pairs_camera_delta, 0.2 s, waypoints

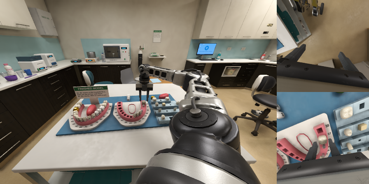R 39 52 646, 0 94 34, 100 1 -1, 37. L -444 119 -125, 0 88 47, -53 40 -75, 110. Base. Head -58 28. Camera 1287, 0 -88 -47

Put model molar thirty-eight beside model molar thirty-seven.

R: position x=+12 y=-17 z=-4 rotation rx=+0.5 ry=+5.1 rz=+2.1 grip=+6 | base forward=+0 left=+0 turn_left=+0.0 | head pan=+0.1 tilt=+0.0
